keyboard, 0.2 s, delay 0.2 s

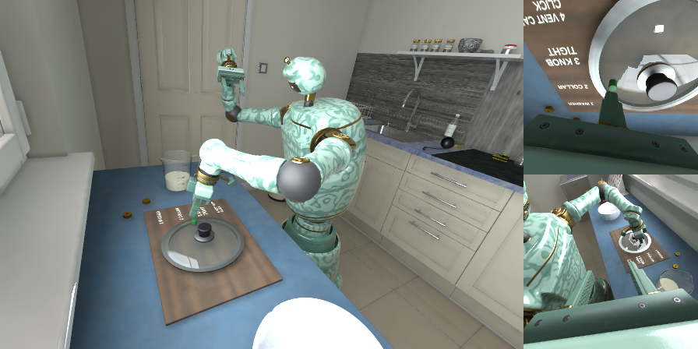R -99 119 1037, 28 57 -77, -94 -1 -35, 62. L -165 452 640, -30 95 -6, 20 0 -98, 0. Base. Camera 526, 5 42 91, 99 -12 0

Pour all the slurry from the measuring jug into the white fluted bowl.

L> a1 r1
